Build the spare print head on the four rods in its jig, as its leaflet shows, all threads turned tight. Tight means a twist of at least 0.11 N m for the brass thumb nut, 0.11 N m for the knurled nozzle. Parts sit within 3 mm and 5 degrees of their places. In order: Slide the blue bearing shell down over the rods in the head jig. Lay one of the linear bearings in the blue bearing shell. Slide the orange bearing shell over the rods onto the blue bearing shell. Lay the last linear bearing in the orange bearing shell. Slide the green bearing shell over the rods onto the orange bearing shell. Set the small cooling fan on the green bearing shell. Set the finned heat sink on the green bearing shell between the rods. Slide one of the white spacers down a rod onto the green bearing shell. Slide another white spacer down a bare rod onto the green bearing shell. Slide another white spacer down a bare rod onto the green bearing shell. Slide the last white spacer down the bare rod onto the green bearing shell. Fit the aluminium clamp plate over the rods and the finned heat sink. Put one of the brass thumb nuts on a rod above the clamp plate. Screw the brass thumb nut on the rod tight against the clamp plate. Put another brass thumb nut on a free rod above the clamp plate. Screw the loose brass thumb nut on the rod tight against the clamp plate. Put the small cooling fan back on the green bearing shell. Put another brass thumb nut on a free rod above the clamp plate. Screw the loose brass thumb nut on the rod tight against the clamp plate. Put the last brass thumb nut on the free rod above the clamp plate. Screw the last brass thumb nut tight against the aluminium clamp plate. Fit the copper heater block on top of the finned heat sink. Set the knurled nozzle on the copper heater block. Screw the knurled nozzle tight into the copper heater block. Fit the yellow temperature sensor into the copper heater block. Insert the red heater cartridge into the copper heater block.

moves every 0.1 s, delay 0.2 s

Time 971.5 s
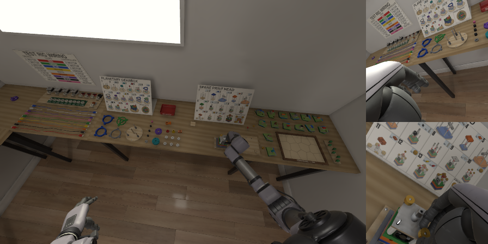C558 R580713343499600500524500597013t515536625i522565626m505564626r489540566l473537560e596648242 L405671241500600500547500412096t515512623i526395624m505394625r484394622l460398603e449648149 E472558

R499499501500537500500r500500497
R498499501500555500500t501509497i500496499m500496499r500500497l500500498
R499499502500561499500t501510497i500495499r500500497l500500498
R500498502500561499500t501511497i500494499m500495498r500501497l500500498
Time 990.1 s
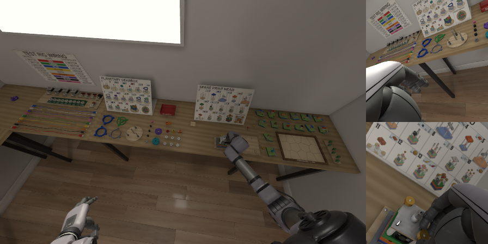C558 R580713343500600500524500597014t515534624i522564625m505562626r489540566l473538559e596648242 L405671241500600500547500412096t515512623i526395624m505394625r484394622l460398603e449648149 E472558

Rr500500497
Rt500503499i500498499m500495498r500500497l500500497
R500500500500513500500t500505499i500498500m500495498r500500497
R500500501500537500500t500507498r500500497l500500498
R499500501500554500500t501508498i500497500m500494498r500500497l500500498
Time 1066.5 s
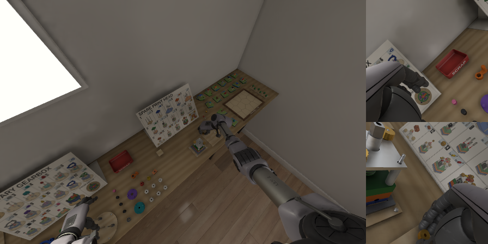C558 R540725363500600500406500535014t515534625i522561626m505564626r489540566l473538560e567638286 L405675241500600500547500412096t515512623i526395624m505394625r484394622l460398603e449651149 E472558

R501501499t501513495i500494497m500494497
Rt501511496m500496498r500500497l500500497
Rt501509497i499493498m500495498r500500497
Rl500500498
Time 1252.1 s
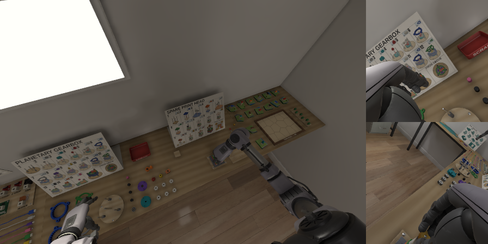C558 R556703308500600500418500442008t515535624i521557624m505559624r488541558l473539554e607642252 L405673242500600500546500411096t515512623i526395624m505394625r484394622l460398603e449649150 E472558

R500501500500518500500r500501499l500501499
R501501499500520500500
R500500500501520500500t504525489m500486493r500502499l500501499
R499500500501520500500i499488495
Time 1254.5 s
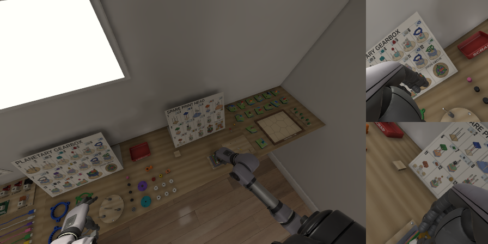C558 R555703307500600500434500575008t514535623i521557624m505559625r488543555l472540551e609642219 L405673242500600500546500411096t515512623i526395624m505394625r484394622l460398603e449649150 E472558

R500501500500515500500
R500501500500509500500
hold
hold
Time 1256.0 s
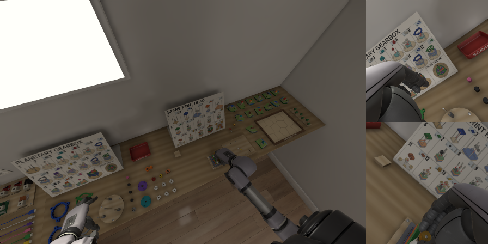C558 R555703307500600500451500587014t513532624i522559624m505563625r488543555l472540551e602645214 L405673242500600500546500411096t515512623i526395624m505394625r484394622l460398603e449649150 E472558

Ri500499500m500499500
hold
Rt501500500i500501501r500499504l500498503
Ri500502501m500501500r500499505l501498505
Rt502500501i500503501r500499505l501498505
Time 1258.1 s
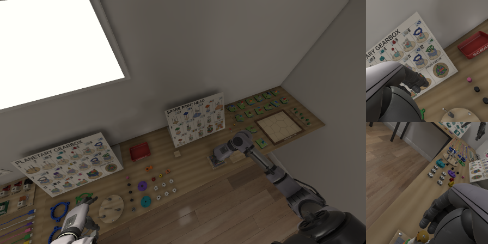C558 R556702308499600500410499457021t515529624i522565625m505565625r489540566l473538559e611640250 L405673242500600500546500411096t515512623i526395624m505394625r484394622l460398603e449649150 E472558

Rt500504500i500495500m500496500
Ri500495500
Rt500504500i499495500m500496500
Rt500499500i500498500m500496500
Ri500500499m500496500
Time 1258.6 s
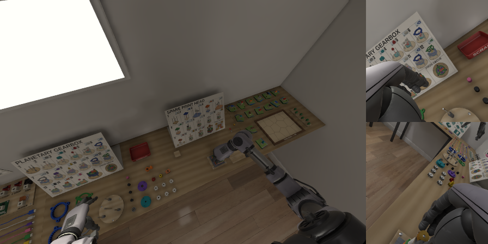C558 R556702308500600500410499457014t515532624i522561626m505561625r489540566l473538559e611640250 L405673242500600500546500411096t515512623i526395624m505394625r484394622l460398603e449649150 E472558

Rm500496500
Rt500505499i500495499m500499499
Rt502520494i499488497m500493496r500500498l500500498
Rt503528489i499484495m500488494r500500497
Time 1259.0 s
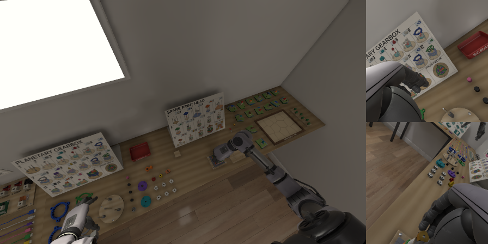C558 R556702308499600500410499457013t515531624i522560625m505558625r489540566l473538559e611640250 L405673242500600500546500411096t515512623i526395624m505394625r484394622l460398603e449649150 E472558

Rr500500497l500500497
Ri499485494m500488494r500500497
Rr500500497l500500498
Rr500500497l500500498
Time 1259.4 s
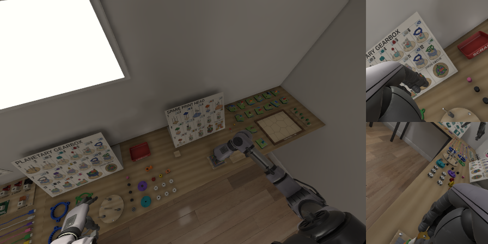C558 R556703308499600500410499457008t515534624i521558625m505558625r489540563l473538557e611640250 L405673242500600500546500411096t515512623i526395624m505394625r484394622l460398603e449649150 E472558

hold
Rr500501497l500501498
hold
R500500500500503500500r500501498l500501498
R500501500500510499500
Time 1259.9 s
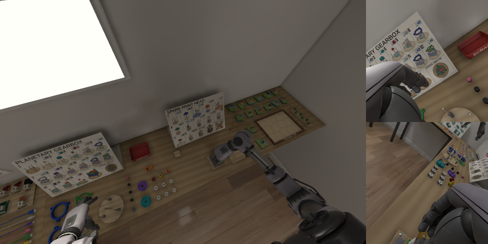C558 R556703308499600500410499457008t515534624i521558625m505558625r488541559l473538554e611640250 L405673242500600500546500411096t515512623i526395624m505394625r484394622l460398603e449649150 E472558

R500501500500515499500r500501499l500501498
R500500500501517500500t503526489i499484494m500487494
R500500500501517500500t505530486i499483492m500485492r500501499l500501499
R500501500500517500500t506533484i498481492m500483491
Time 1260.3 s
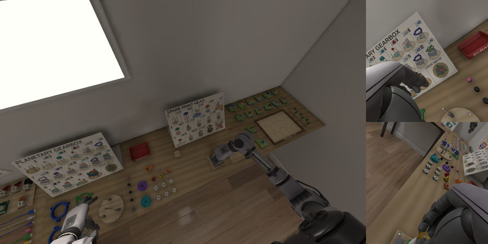C558 R556703308500600499405500469008t514534624i521557625m505558625r488542557l473539552e614639248 L405673242500600500546500411096t515512623i526395624m505394625r484394622l460398603e449649150 E472558

R500501501500515500500t507535482i498481491m500482490
R501500501500508500500
R501500501500503500500
hold
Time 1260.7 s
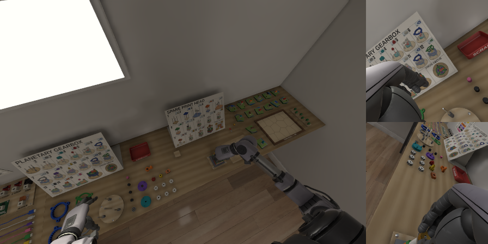C558 R556703307500600500400500493008t513534624i521556625m505558625r488543556l472540551e618636244 L405673242500600500546500411096t515512623i526395624m505394625r484394622l460398603e449649150 E472558

hold
R500501500501507500500
R500501500501512500500
R501501500500509500500
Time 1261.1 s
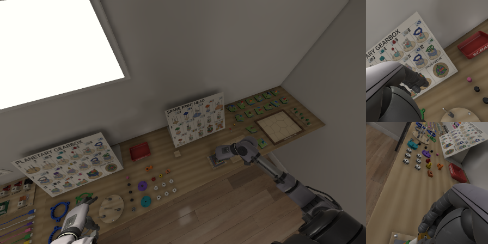C558 R556703307500600499400500495007t513535623i521556625m505558625r488543556l472540551e619636243 L405673242500600500546500411096t515512623i526395624m505394625r484394622l460398603e449649150 E472558

Rt509535483
hold
hold
R500501501500506499500
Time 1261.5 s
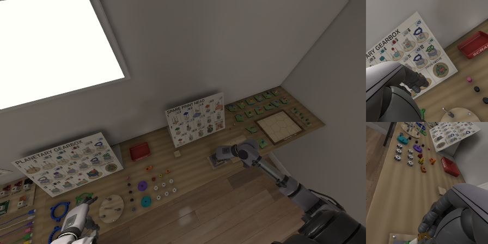C558 R556703307499600500400499507007t512535623i521556625m505558625r488543556l472540551e620635241 L405673242500600500546500411096t515512623i526395624m505394625r484394622l460398603e449649150 E472558

R500500501500510499500
R501501500500507500500
hold
R501500501500501500500t509535482
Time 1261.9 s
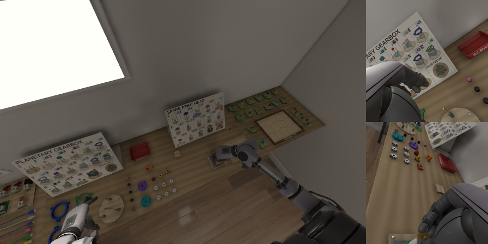C558 R556703307500600500401500514008t513535624i521556625m505558625r488543556l472540551e620635239 L405673242500600500546500411096t515512623i526395624m505394625r484394622l460398603e449649150 E472558

hold
hold
R500501501500506500500
R500501501500510500500
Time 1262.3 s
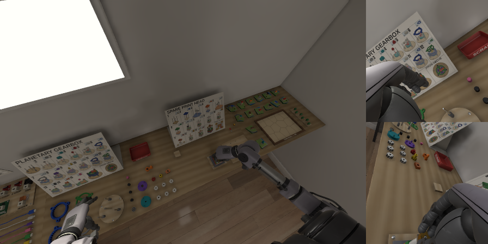C558 R556703307500600500401500517008t514535624i521556625m505558625r488543556l472540551e620635239 L405673242500600500546500411096t515512623i526395624m505394625r484394622l460398603e449649150 E472558

R501501500500508499500
hold
hold
R501500500501504500500
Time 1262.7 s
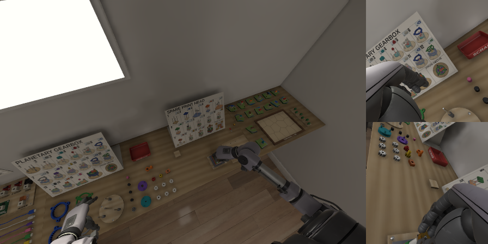C558 R556703307500600499403500526007t514535624i521556625m505558625r488543556l472540551e620635236 L405673242500600500546500411096t515512623i526395624m505394625r484394622l460398603e449649150 E472558

R500500500500508500500
R500501500500507500500
hold
hold
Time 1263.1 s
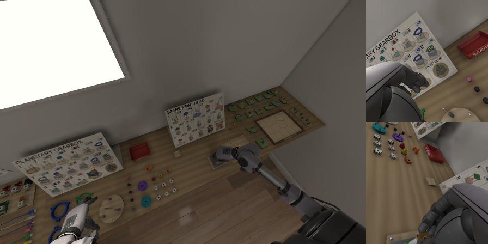C558 R556703307500600500405500532007t514534624i521556625m505558625r488543556l472540551e620635234 L405673242500600500546500411096t515512623i526395624m505394625r484394622l460398603e449649150 E472558

hold
Rt505519493i499490496m500491496
Rt499500500i500499500m500499500
Rt500499500i500501500m500501500
hold
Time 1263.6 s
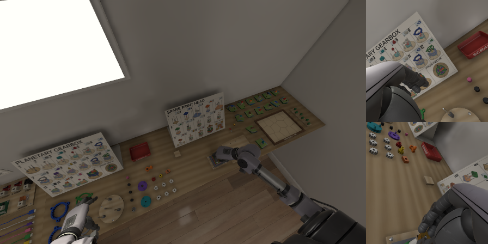C558 R556703307500600500406500534009t514534624i521556625m505559625r488543556l472540551e620636234 L405673242500600500546500411096t515512623i526395624m505394625r484394622l460398603e449649150 E472558

Rt501500499i500500499
Ri500500499m500501500
Rt500496500i500504500m500505500
Rt501496500i501507500m500507500r500498505l500499504
Rt501497501i501507500m500504500r500497506
Ri500503500m500501500r500498507l500499505
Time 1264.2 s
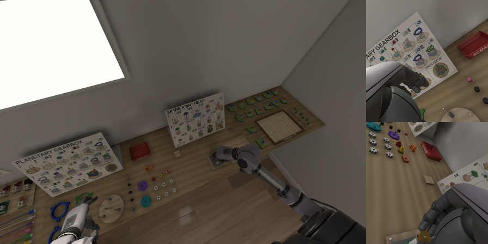C558 R556703307500600500406500534015t514531623i522560625m505562625r488543556l472540551e620636234 L405673242500600500546500411096t515512623i526395624m505394625r484394622l460398603e449649150 E472558

Rm500499500r500499505l500499504
Rt500501500r500500504l500499504
hold
hold
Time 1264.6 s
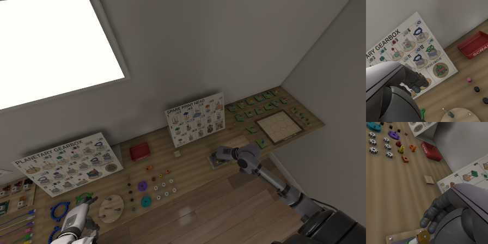C558 R556703307500600500406500534023t515528624i522566625m505566625r489540564l473538557e620636234 L405673242500600500546500411096t515512623i526395624m505394625r484394622l460398603e449649150 E472558

R502487501500504500500
R505476502500510500500
R509477504500519500500
R511486504500527500500
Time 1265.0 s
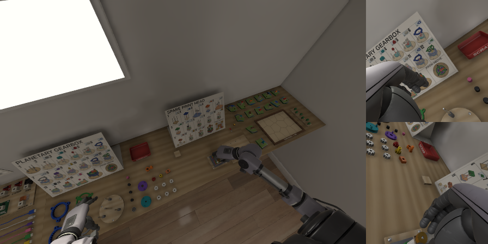C558 R558699302500600500408500538022t515528624i522565625m505565625r489540566l473538559e623635228 L407674237500600500546500411096t515512623i526395624m505394625r484394622l460398603e451650145 E472558

R512491504500532500500
R513494504500532500500
R513497505500532500500
R513499505501532499500
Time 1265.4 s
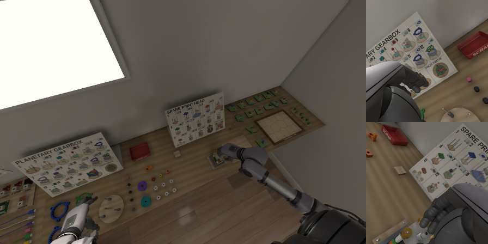C558 R561693309500600499430500571022t515528624i522565625m505565625r489540566l473538559e626629230 L405673242500600500546500411096t515512623i526395624m505394625r484394622l460398603e449649150 E472558

R512502504501529499500
R510505503500525500500
R508508503500519500500
R505509502500513499500
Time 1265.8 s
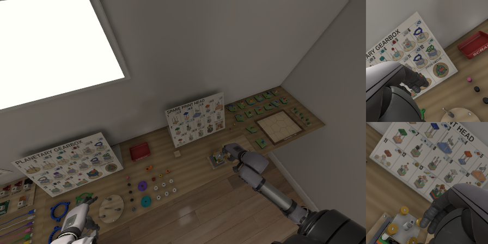C558 R566693311499600500466500594022t515528624i522565625m505565625r489540566l473538559e620634221 L405673242500600500546500411096t515512623i526395624m505394625r484394622l460398603e449649150 E472558

R503506501
hold
hold
hold
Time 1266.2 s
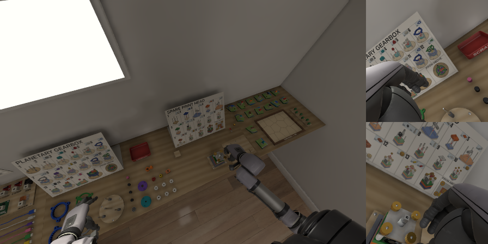C558 R568696312500600500482500598022t515528624i522565625m505565625r489540566l473538559e614639218 L405673242500600500546500411096t515512623i526395624m505394625r484394622l460398603e449649150 E472558

hold
R496505499
R493510498500498500500
R492513497
R496513498501498500500
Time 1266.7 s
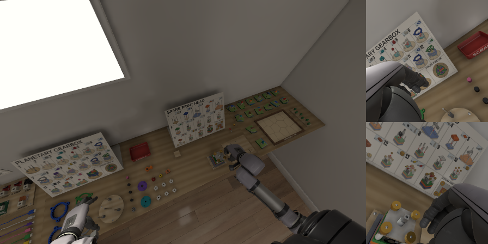C558 R568696312500600500481500598022t515528624i522565625m505565625r489540566l473538559e613639217 L405673243500600500546500411096t515512623i526395624m505394625r484394622l460398603e449649150 E472558

R498511499
R500508500500500500500
hold
hold
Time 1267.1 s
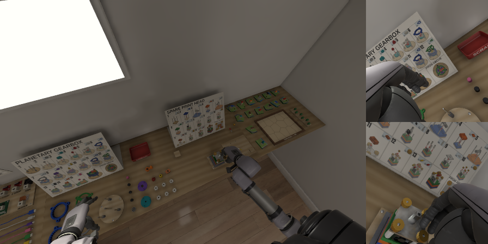C558 R566701311500600500479500598022t515528624i522565625m505565625r489540566l473538559e607642215 L405673242500600500546500411096t515512623i526395624m505394625r484394622l460398603e449649150 E472558

hold
Rt500503500i500498500m500497500
Rt500505500i500497500m500496500
Ri500496500m500495500
Rt500504500i500496500m500495500
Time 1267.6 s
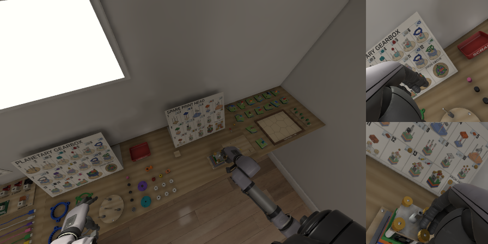C558 R566702311500600500479500598019t515530624i522564625m505563625r489540566l473538559e607643215 L405673242500600500546500411096t515512623i526395624m505394625r484394622l460398603e449649150 E472558

Rt500504500i500496500m500501500
Rt501500500i500501500m500499500
Rt502514495i500494498m500492497r500500499l500500499
Rt503525490i499488496m500486494r500500497l500500497
Rt503525489i499487495m500487493
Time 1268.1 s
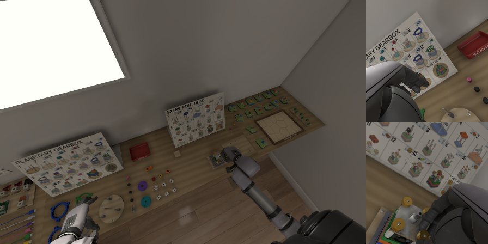C558 R566702311500600500479500598013t515533625i522562625m505562626r489540566l473538559e607643215 L405673242500600500546500411096t515512623i526395624m505394625r484394622l460398603e449649150 E472558

Rt502525489i499487495m500486493r500500497l500500498
R500500500r500500497l500500498
Rl500500498
Rr500500497l500500498
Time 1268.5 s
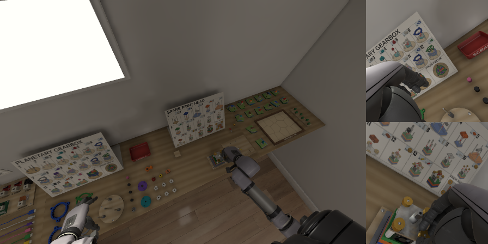C558 R566703311500600500479500598008t516536623i522560625m505559625r489540563l473538556e607643215 L405673242500600500546500411096t515512623i526395624m505394625r484394622l460398603e449649150 E472558

hold
Rt501524490r500501497l500501498
R500500500500502500500
R500500500500507500500
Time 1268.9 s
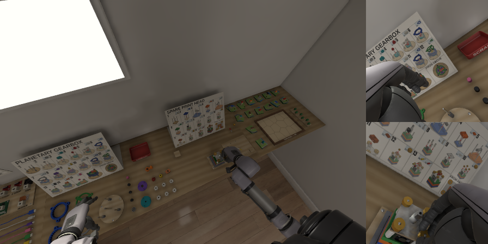C558 R566703311500600500479500598008t516536624i522560625m505559625r489540559l473538554e607643215 L405673242500600500546500411096t515512623i526395624m505394625r484394622l460398603e449649150 E472558

R500500500500511500500r500501499l500501499
R500500499500512500500
R500500499500509500500
hold
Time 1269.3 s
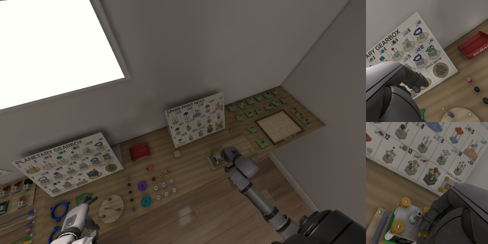C558 R566703311500600500488500599008t515536624i522559624m505559625r488541557l472539552e604644213 L405673242500600500546500411096t515512623i526395624m505394625r484394622l460398603e449649150 E472558

R500500500
hold
hold
R500500500500505500500
